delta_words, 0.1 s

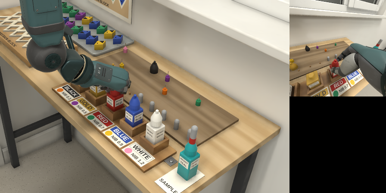R -43 518 753, 6 81 58, 99 0 -11, 10, tips 14 29 124, 16 63 126, 6 45 63. Camera 606, 3 58 81, 100 -6 0

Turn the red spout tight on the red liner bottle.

R up 2 tipaway 0 open 3t500497500i501503500m500500500
